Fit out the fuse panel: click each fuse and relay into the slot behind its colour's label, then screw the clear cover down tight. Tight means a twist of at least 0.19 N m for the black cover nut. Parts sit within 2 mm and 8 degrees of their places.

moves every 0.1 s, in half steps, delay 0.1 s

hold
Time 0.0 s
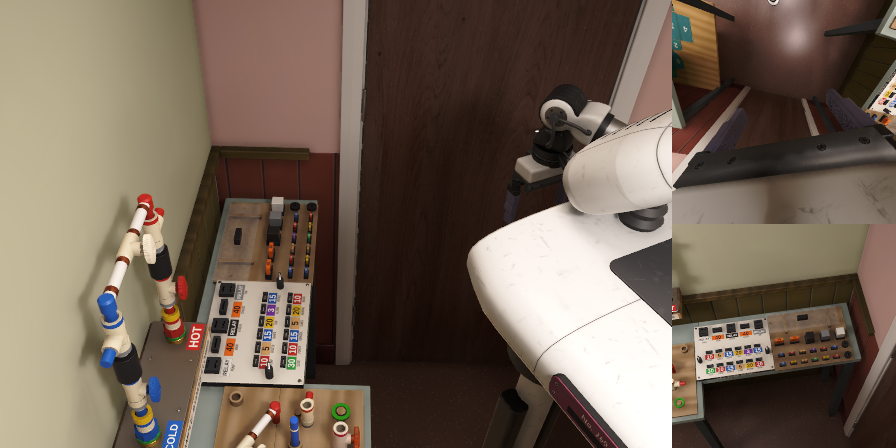C541 R601707496499600501410500457110e670671441

Re502510508
Re505526519
hold
hold
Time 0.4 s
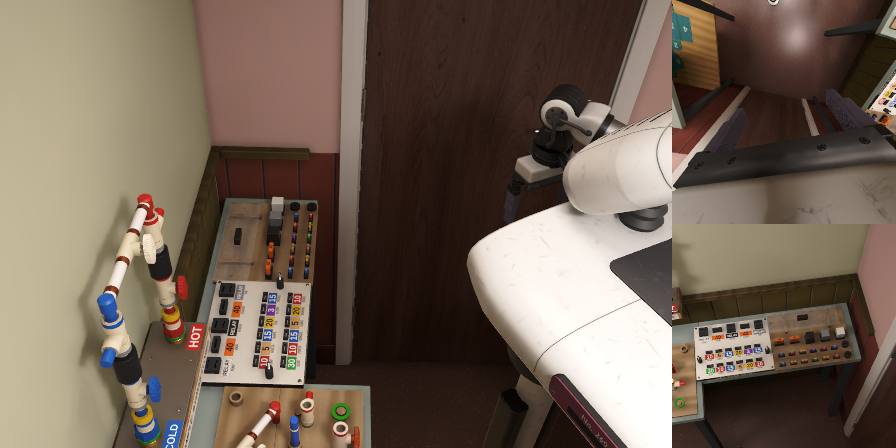C541 R601707496499600501410499457110e670673443

hold
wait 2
B501499502
B506495510
B515487523
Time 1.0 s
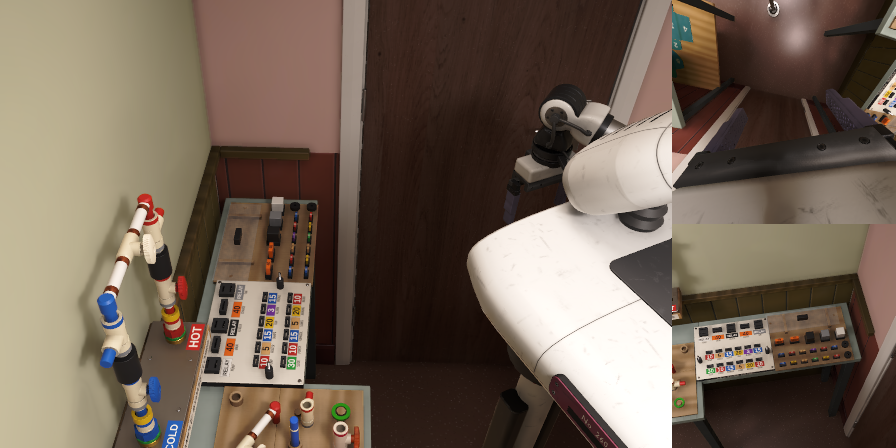C541 R601706496499600501410500457110e670674444

B524480537
B533473549
B539468559
B545465567
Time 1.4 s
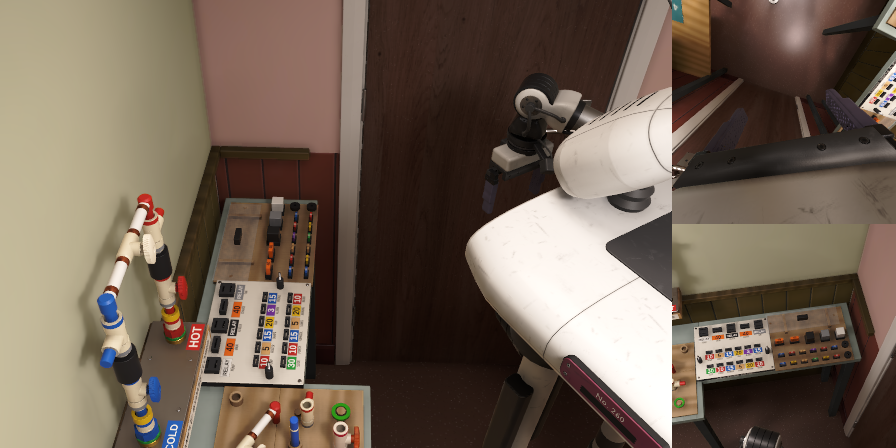C541 R589706507499600501415500447110e665674460

B548463572
B549462573
B548462572
B545465568
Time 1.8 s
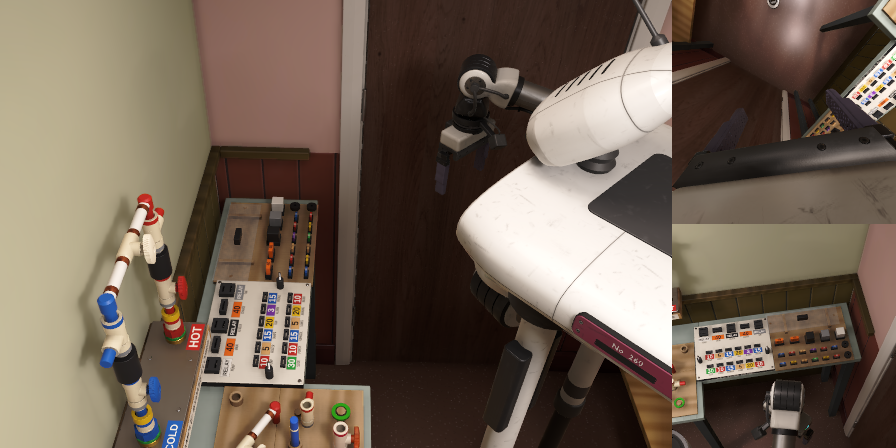C541 R565707524499600500428500431110e650674492

B541468562
B534473552
B527478541
B518485528
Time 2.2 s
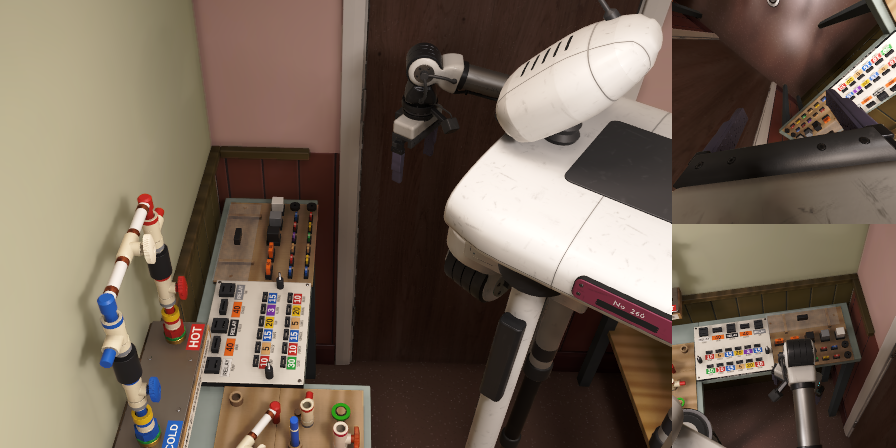C541 R543707533499600500441500420110e631674518

B509492514
hold
hold
hold
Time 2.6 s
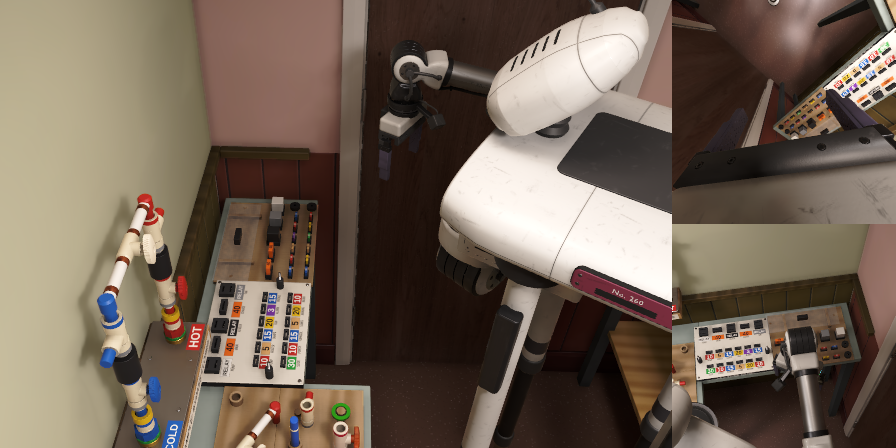C541 R539707535499600500444500417110e625674525

hold
hold
hold
R491504500500530500460
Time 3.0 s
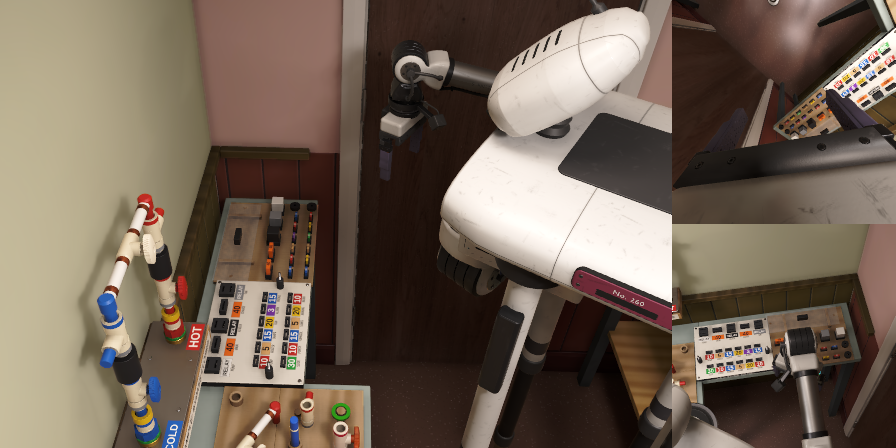C541 R539707535499600500444500417110e625674525

R478508499500560500460e487476499
R459514500501578498460e468484521
R440522500501584498460e449496542
R422530499503590499460e431500553
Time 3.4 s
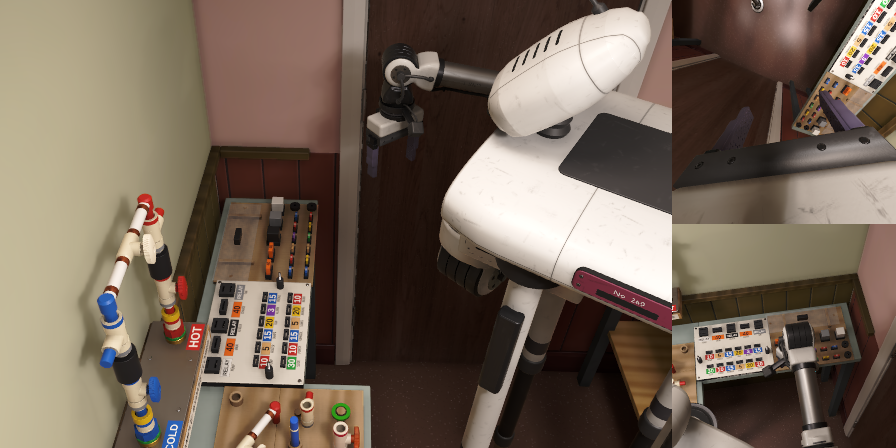C541 R533709535500600500415500447086e622671526

R412534496502594501460e422504557
R410536497502598501460e414506555
R409540499500602500460e412506549
R411542498502606501466e415508541
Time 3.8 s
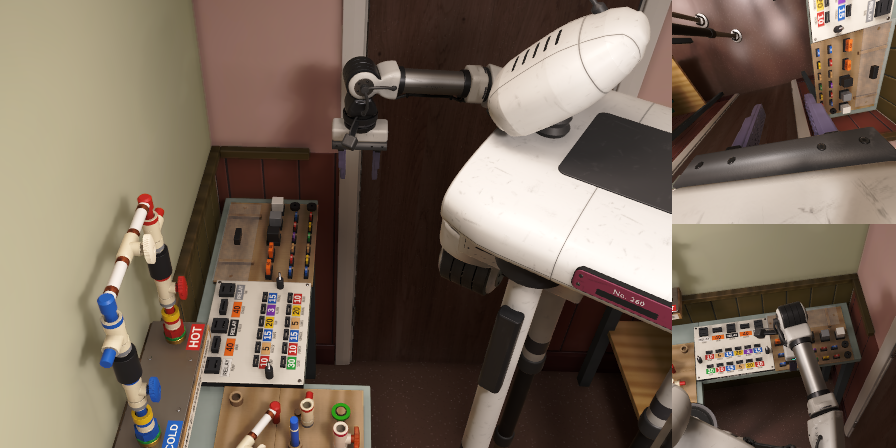C541 R515716534501600501401501513049e606671537

R411544498502608501500e417514538
R413546499502608501500e416512530
R415550500501610503500e416526530
R418554499502612501500e420520524
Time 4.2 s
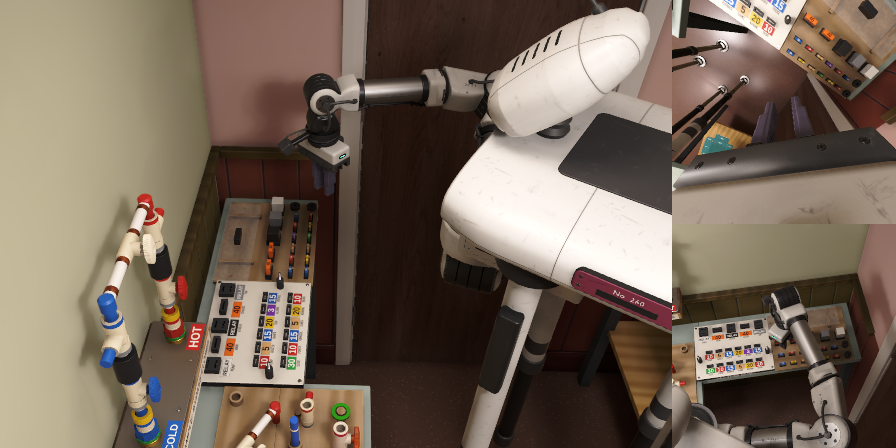C541 R496725534501600500437501578022e587673545

R420558498501612503500e422526520
R423562498502610501500e427528516
R428566498501608503500e430524511
R434572499501606503500
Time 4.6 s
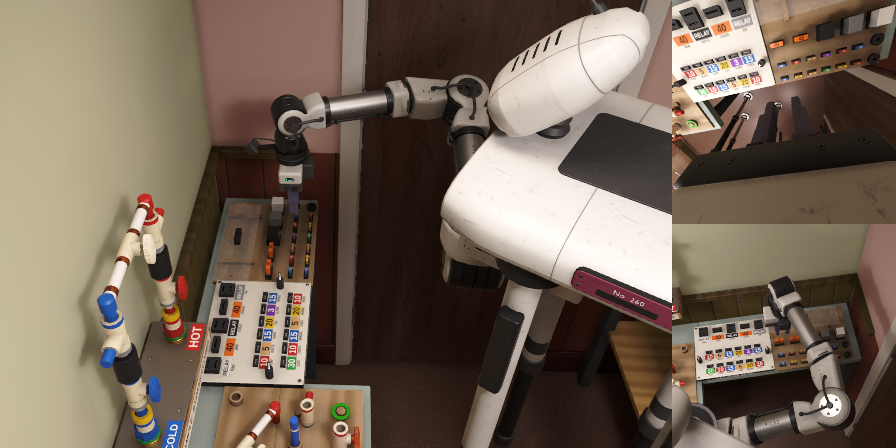C541 R480738533501600499511501599022e571678549

R440576500501604503500
R450582499501602503500
R459586500501598503500
R472582500500592500500
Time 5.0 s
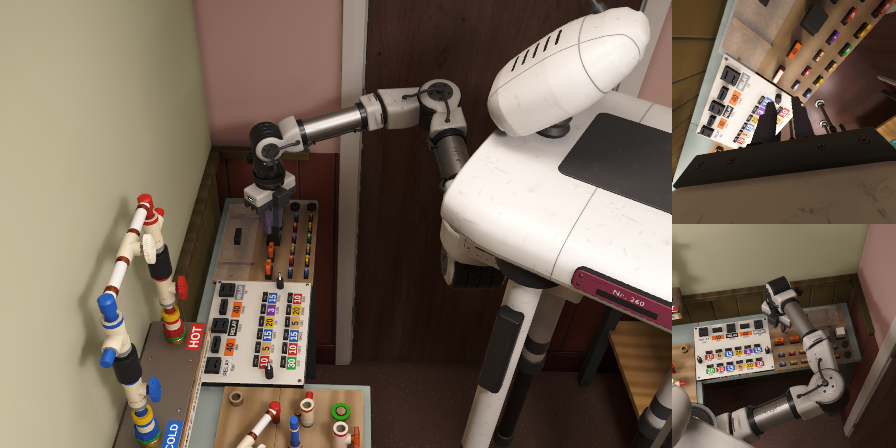C541 R468754533499600499575501567022e558682550

R484572500500588500500
R493554501502582501500
R497534501502574501500
R500514500501546503500
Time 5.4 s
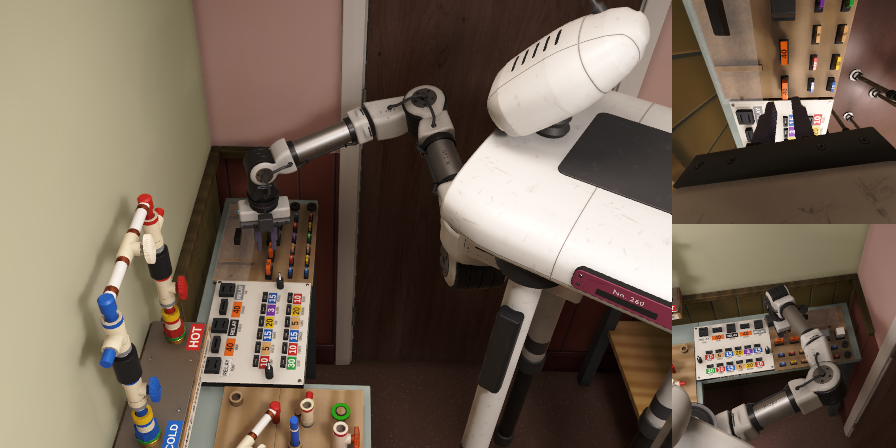C541 R465768533499600500599501512022e552685550

hold
R500500500500502500500
hold
R500500500
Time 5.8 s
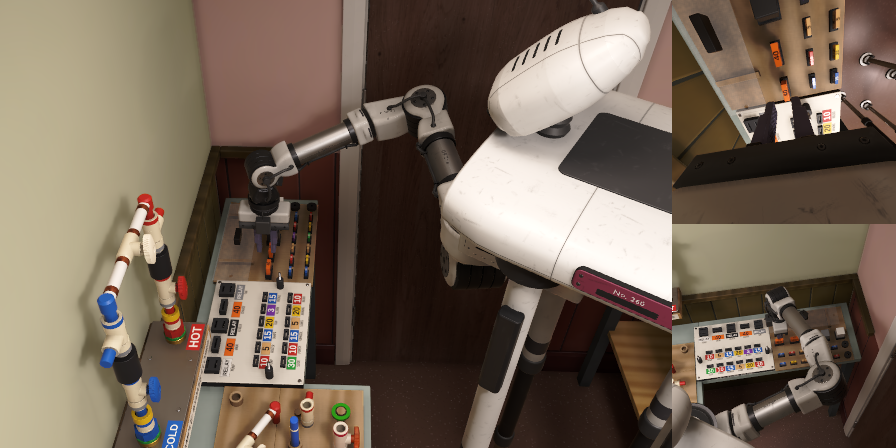C541 R465769533498600500600502498022e551685550

R502502501
R503520499
R501542498
R501558498
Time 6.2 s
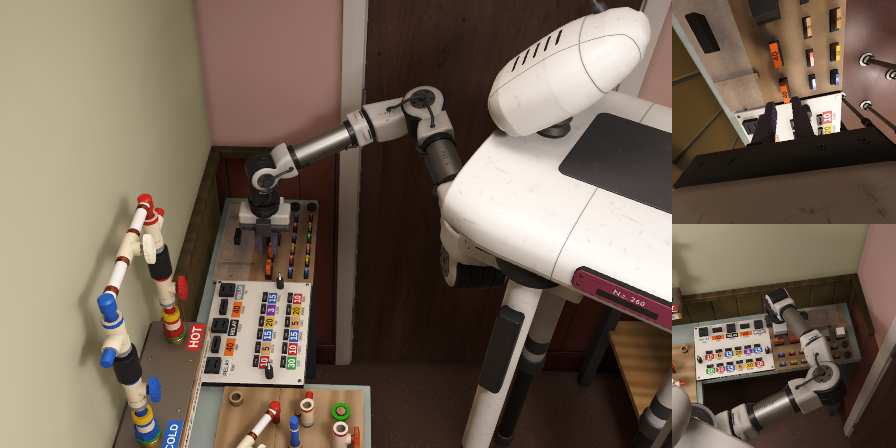C541 R465772533498600500600502498022e551686550

R501558498500500500494
R503548499
R500532500
R500516500
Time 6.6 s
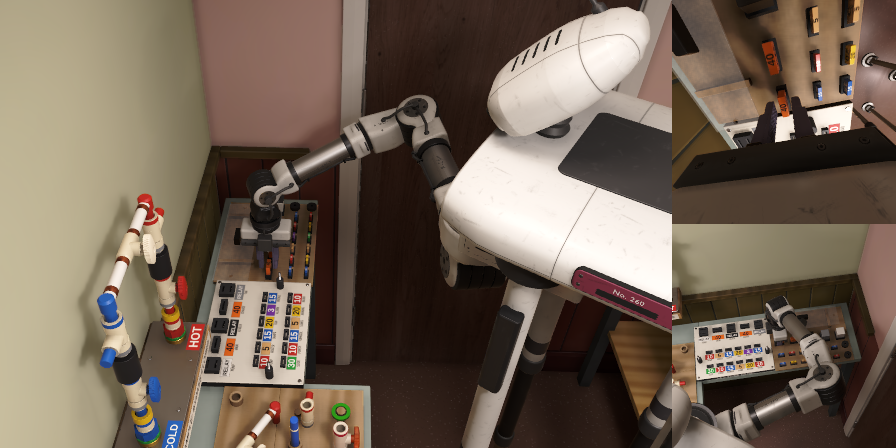C541 R465782533499600500600501498022e549691551

R500506500
hold
R500500500500500500484
hold
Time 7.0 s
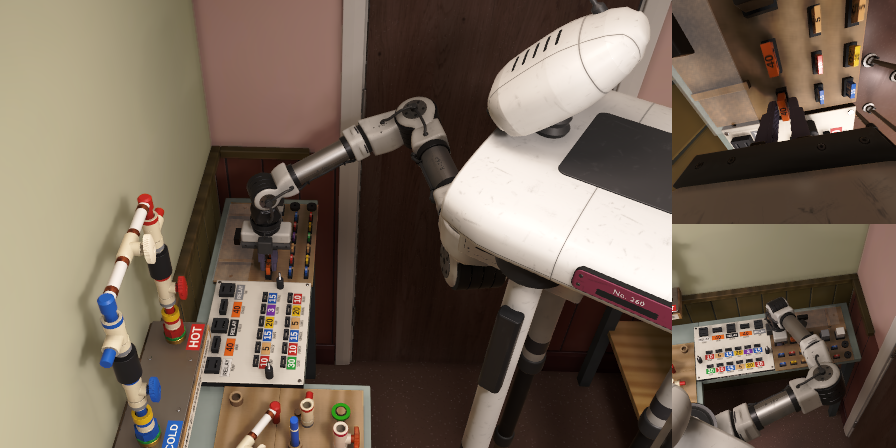C541 R465784533499600500600501498010e549693551

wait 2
R500498500
R500488500e506500501
R499476497
R494468483
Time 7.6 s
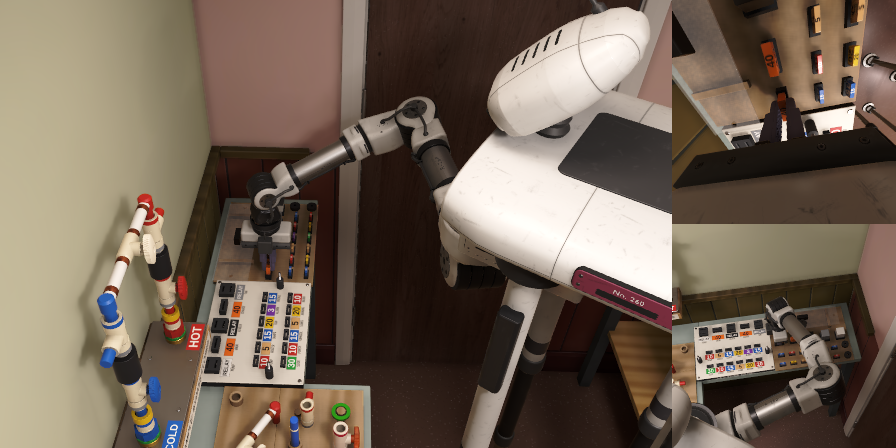C541 R465783533499600500600501498008e549693551

R484466463
R472472436
R463478415
R460484404
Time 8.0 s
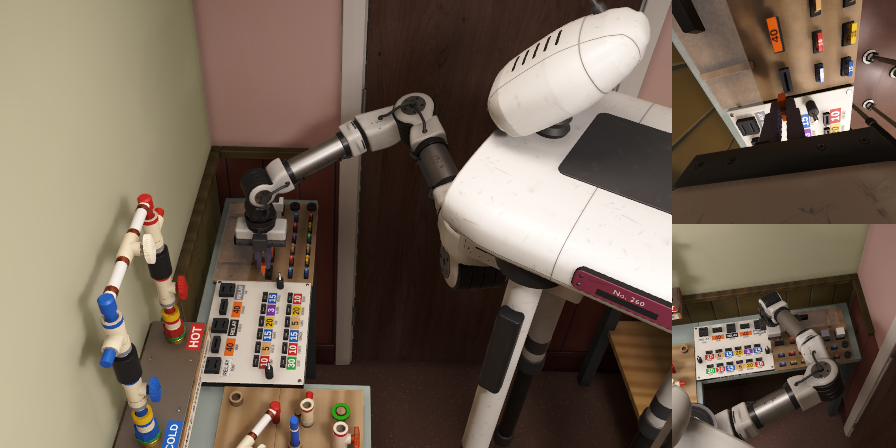C541 R462776525498600500600502498008e546689549

R458486400
R457488397
R457492397
R457496397
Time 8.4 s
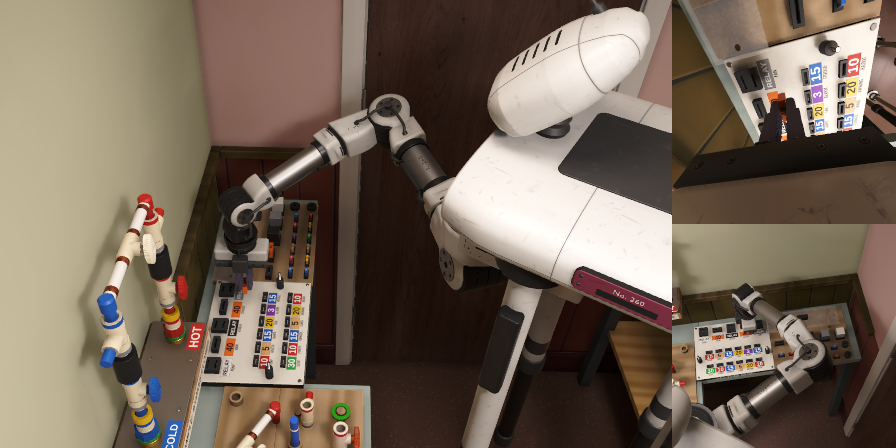C541 R454773505499600500600501498008e531688544

R458498400
R461504407
R466508418
R477514443
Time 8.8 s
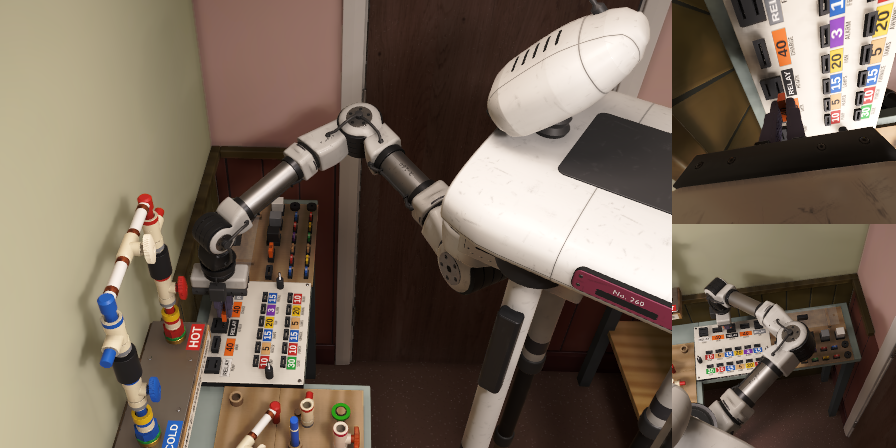C541 R445773484499600500600501498008e516689536

R487514467
R494510487
hold
R500500500
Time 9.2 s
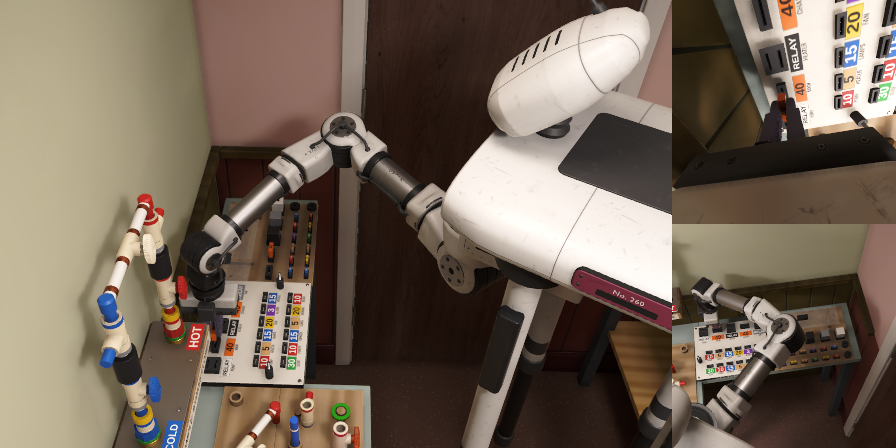C541 R442776476499600500600501498008e509691531

hold
R500500500
R500508500
R498518499
R498528499
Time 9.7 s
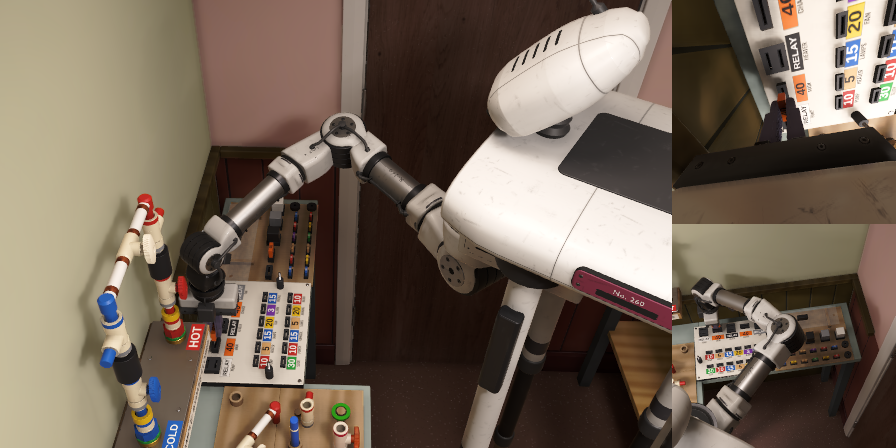C541 R442776476499600500600501498008e509691531

R498532499
R500538500
R500542500
R500536500
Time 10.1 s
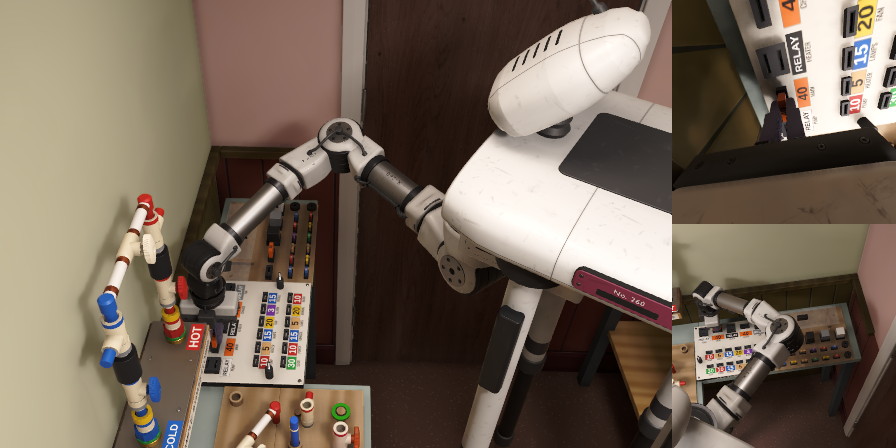C541 R441782476499600500600501498008e508694531

R500534500
R500520500
R500504500500500500510
R500500500500500500508
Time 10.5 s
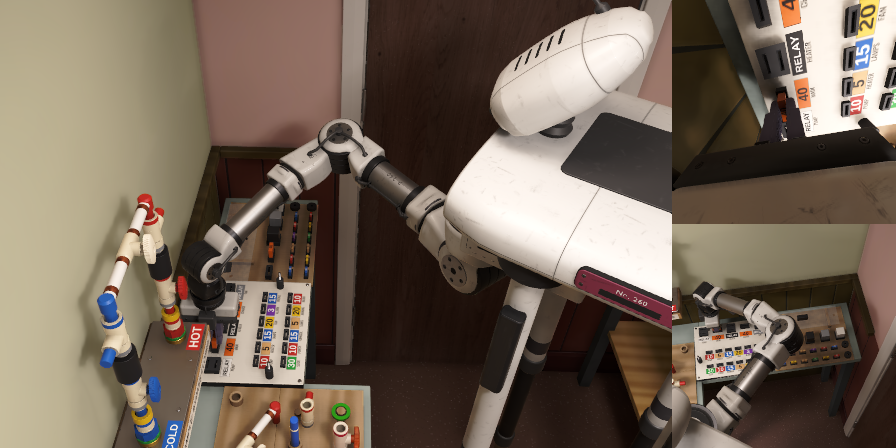C541 R441782476499600500600501498008e508694530

hold
R500498500
hold
hold
hold
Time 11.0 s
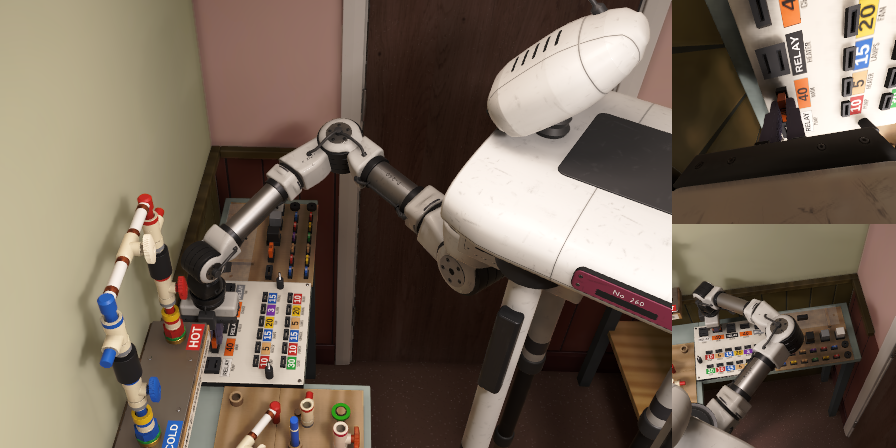C541 R441782476499600500600501498008e508694531

hold
hold
hold
R500488500
R501476503
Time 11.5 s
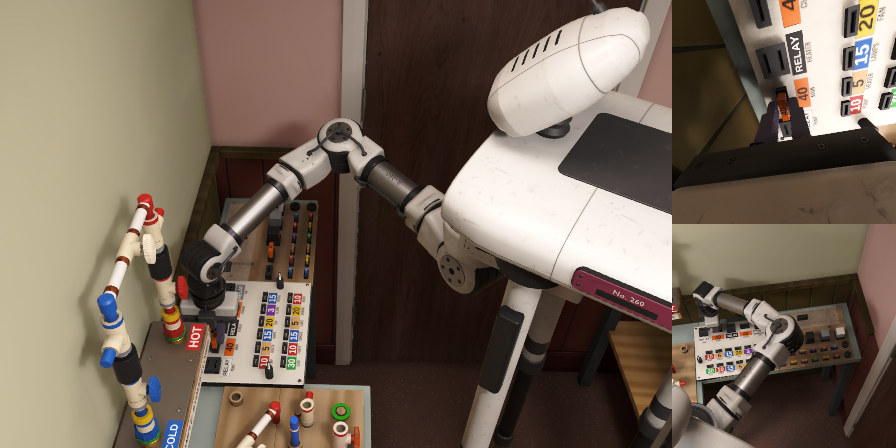C541 R441781476499600500600501498016e508694531

R506468517
R513470537500500500506
R523476568
R531484591
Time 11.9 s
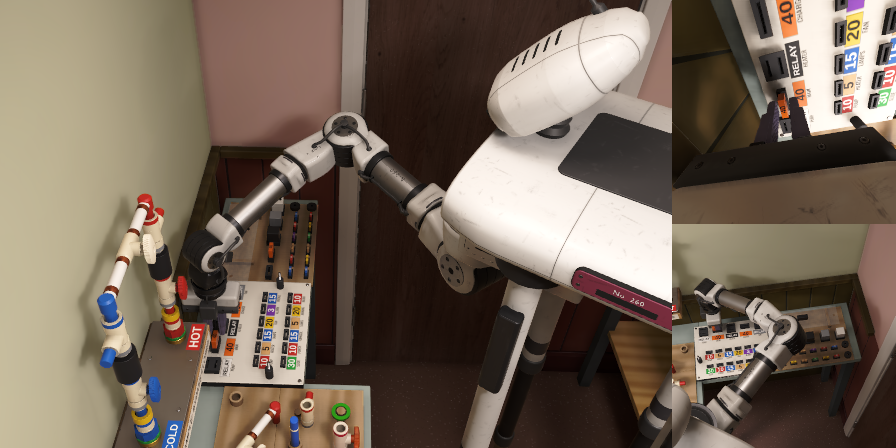C541 R443776479499600500600501498016e512690533

R535490605e576496548
R536492608
R537496609
R537498609
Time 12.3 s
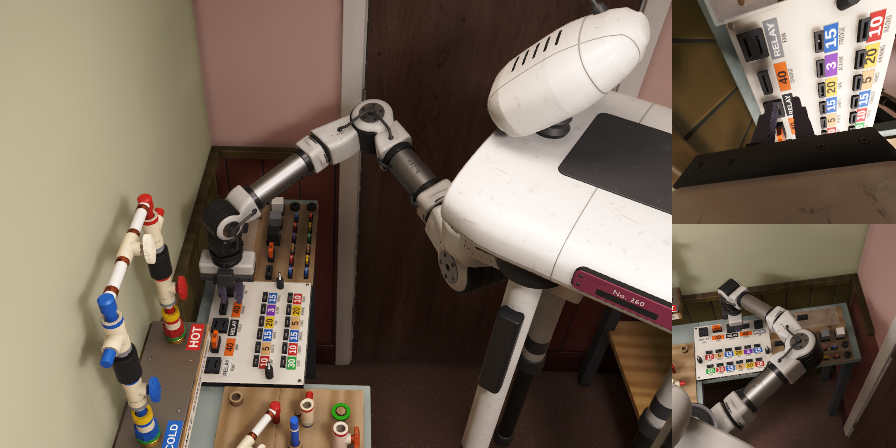C541 R449773500498600500600502498022e526689542

R537500609
R536502608
R536504608
R537506606
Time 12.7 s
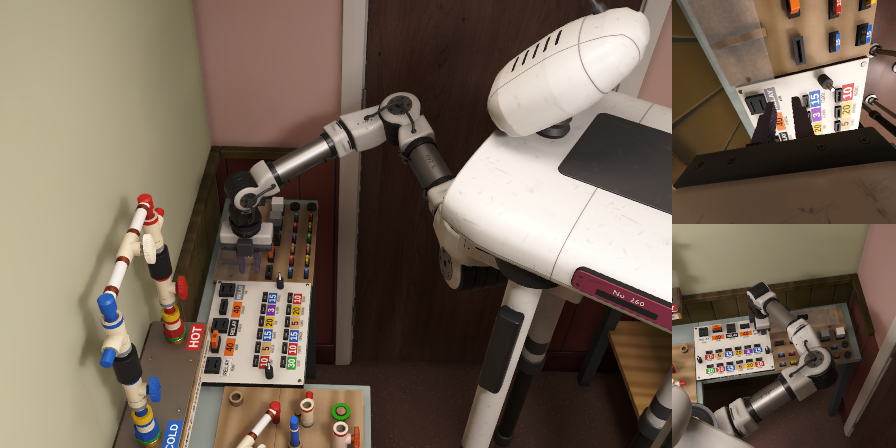C541 R457773522498600500600502498022e541688548

R533510599
R529512587
R520516562
R512516536
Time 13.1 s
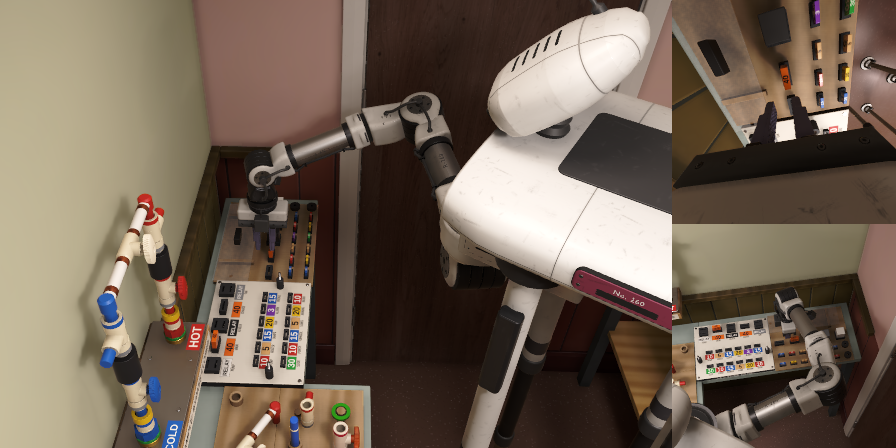C541 R464775543499600500600501498022e551690551

R505512515
hold
hold
hold
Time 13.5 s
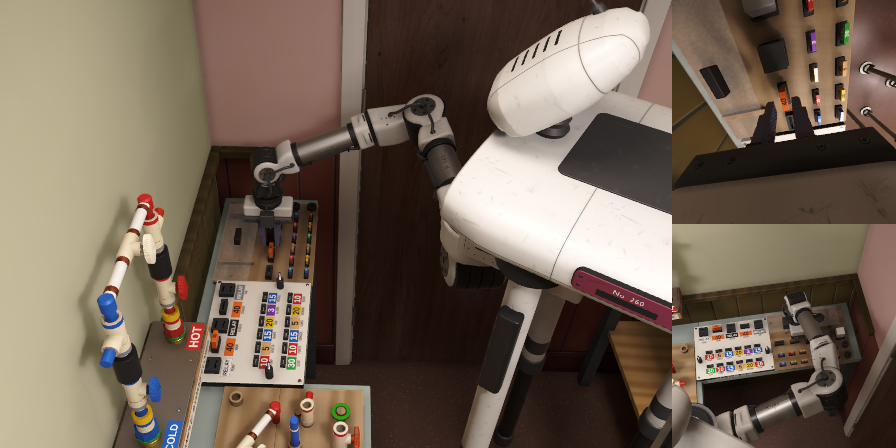C541 R466777547499600500600501498022e553691551

R498516499
R500534500498500499493
R500536500
R501526498
R501512498
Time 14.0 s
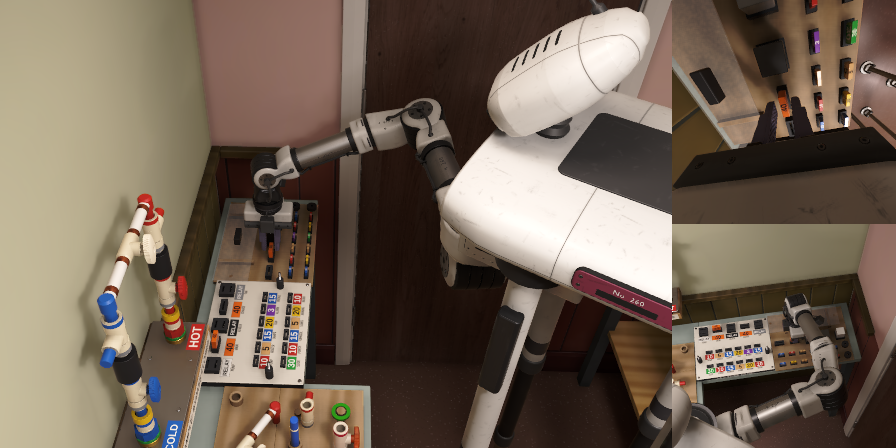C541 R466782548499600499600501498015e552694552

hold
hold
R500500500500500500485
hold
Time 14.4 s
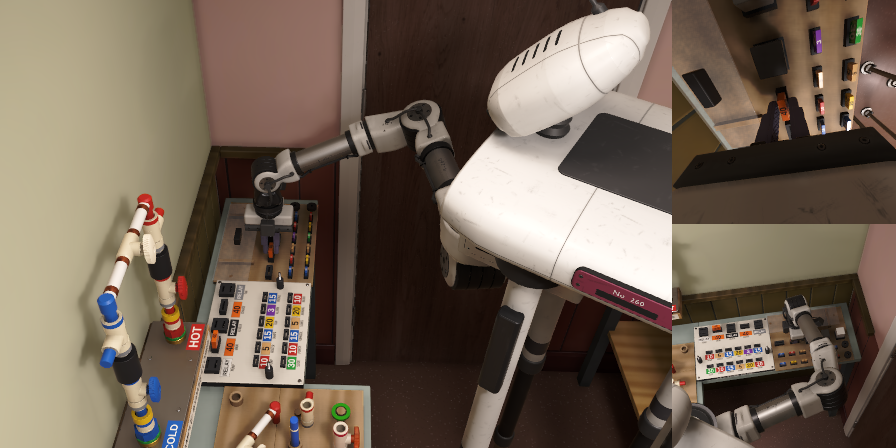C541 R466784547499600499600501498015e552695552

hold
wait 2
R500488500
R498476496
R491466483
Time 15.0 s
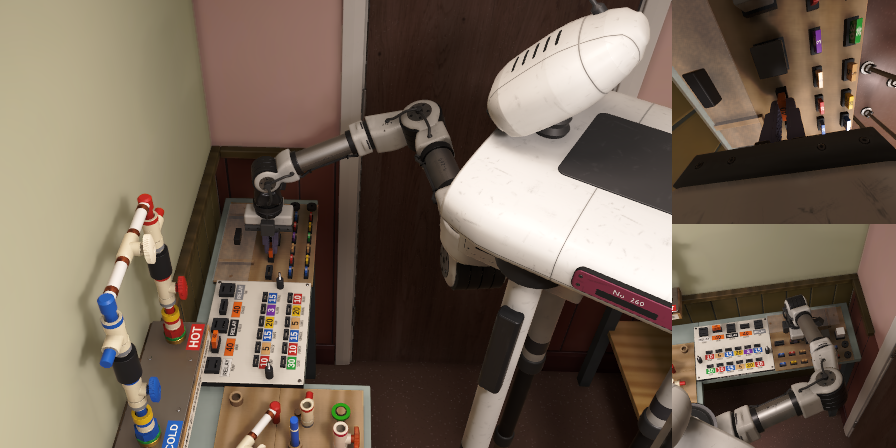C541 R466783547499600499600501498008e552695552

R481466464
R467470440
R456476420
R450482405
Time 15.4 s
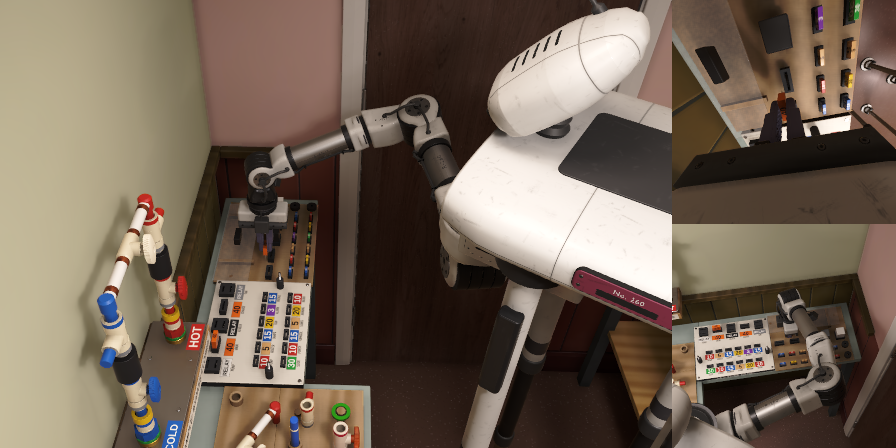C541 R462776540499600499600501498008e549691550

R448488401e435502481
R448492401
R448496401
R451502408
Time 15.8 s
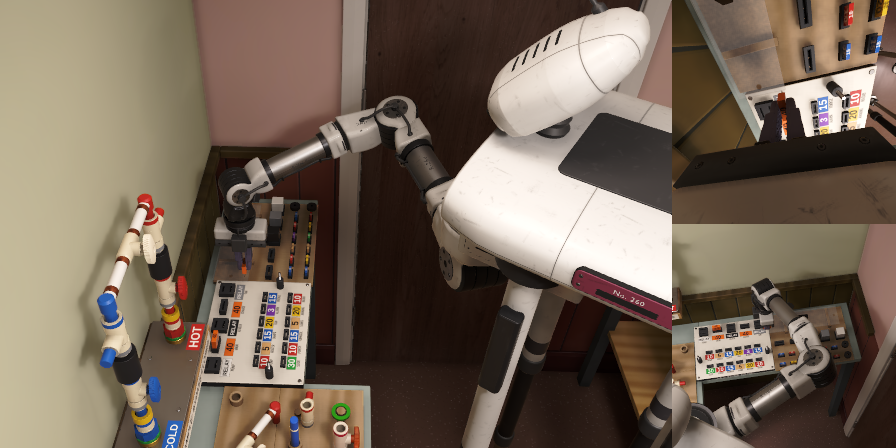C541 R451773520499600500600501498008e535690546

R456508420
R470514444
R484514468
R494510487
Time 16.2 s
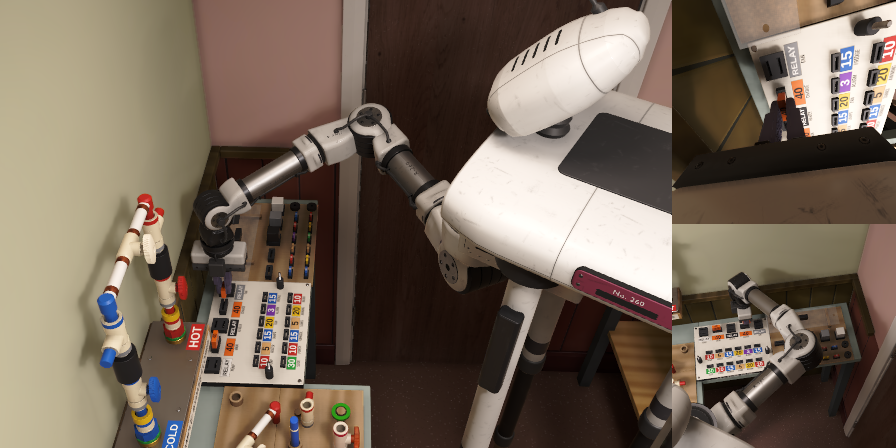C541 R443775504500600499600500498008e523691540

hold
hold
hold
R502508501
R502516501
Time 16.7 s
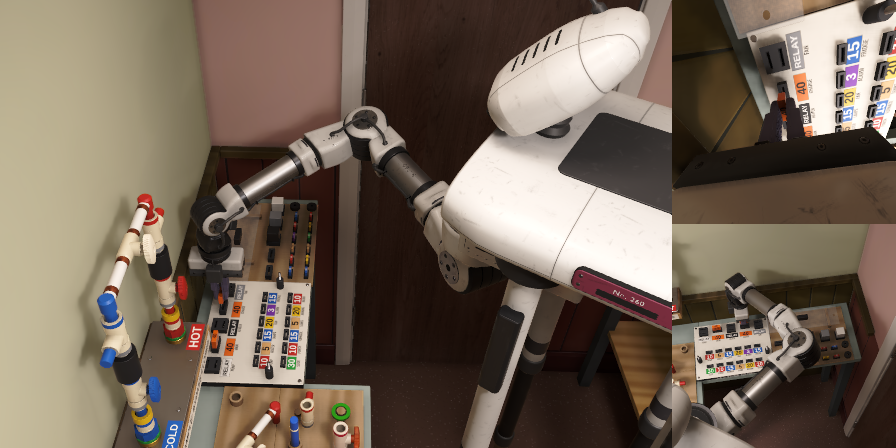C541 R442776502499600499600501498008e521692540

R500526500
R500532500
R500540500
R500542500
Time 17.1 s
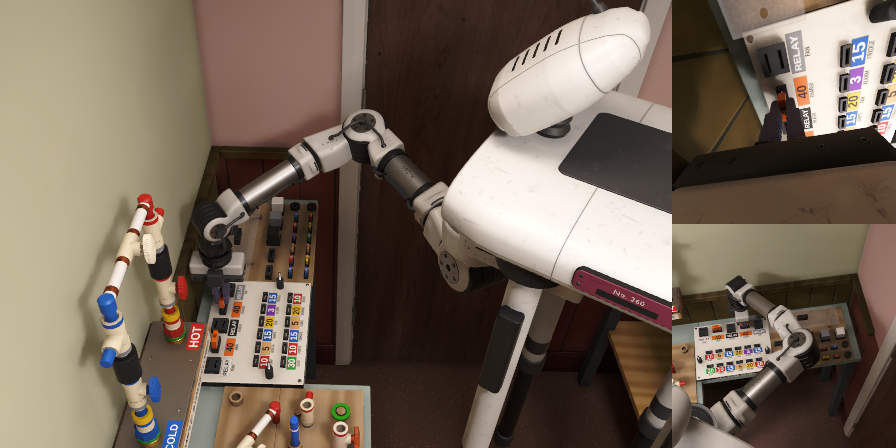C541 R442780502499600499600501498008e521694540

R500538500
R500536500500500500500
R500522500
R500506500500500500510
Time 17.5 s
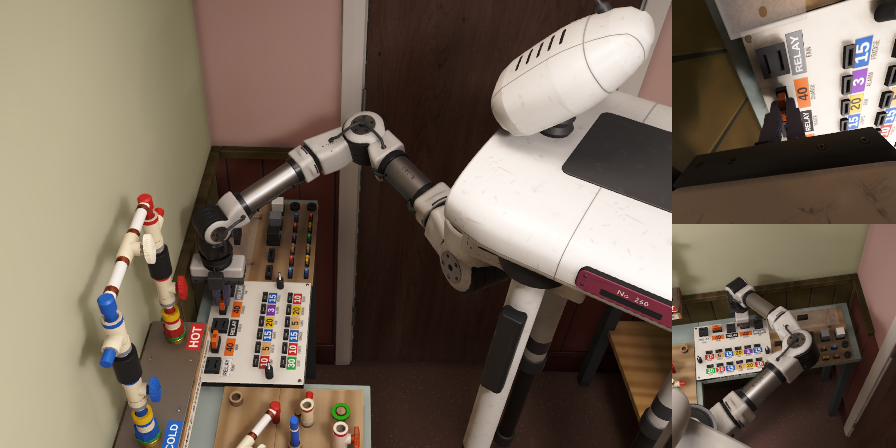C541 R442782502499600499600501498008e520695540

R500502500500500500508
R500500500
hold
hold
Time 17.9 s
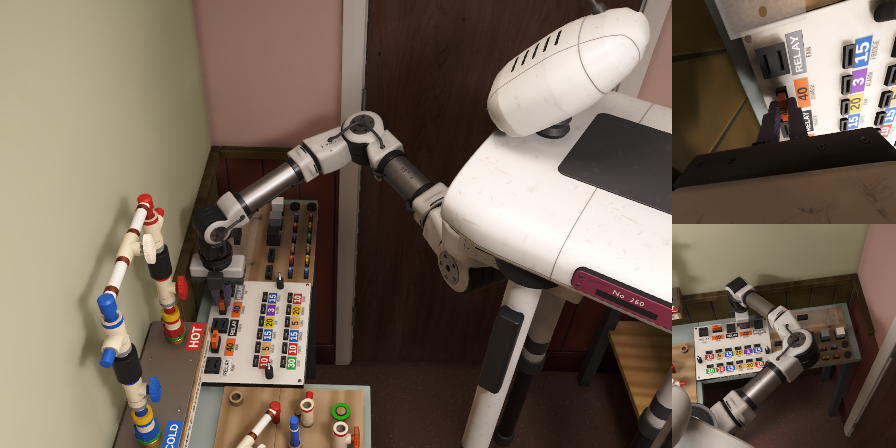C541 R442782502499600499600501498018e520695540

hold
hold
hold
R500488500
R501474503
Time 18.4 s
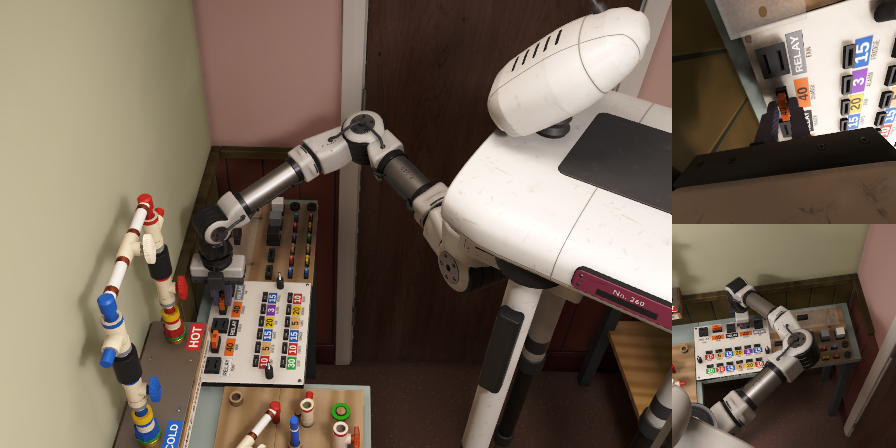C541 R442781502499600499600501498016e520695540

R506466517
R515468538500500500526
R528476569
R536482590
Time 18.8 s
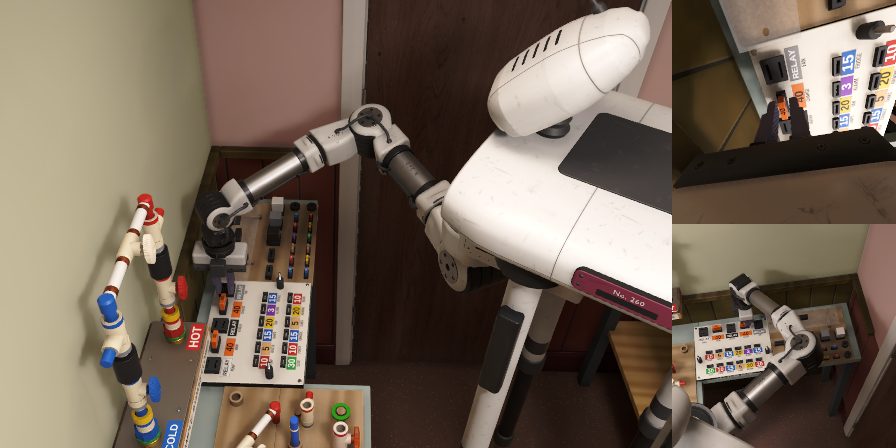C541 R444775508499600499600501498016e524692541

R543488603
R544492605
R543496607
R541498606
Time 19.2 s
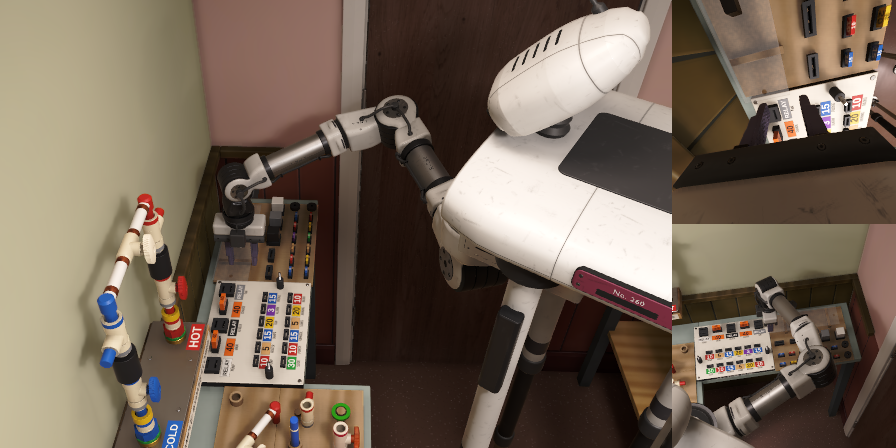C541 R453773529499600499600501498042e537690547

R543502607
R542504604
R539508598
R534512586
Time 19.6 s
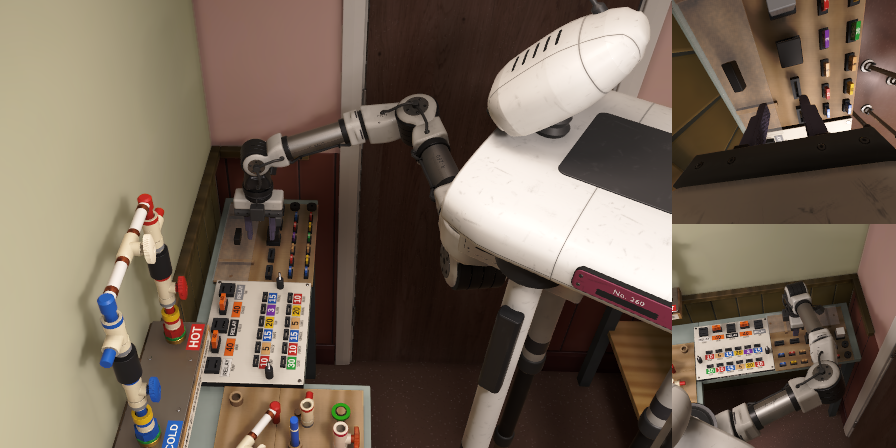C541 R461773551499600499600501498042e549691550

R524516562
R514518536
R505512515
R502504505
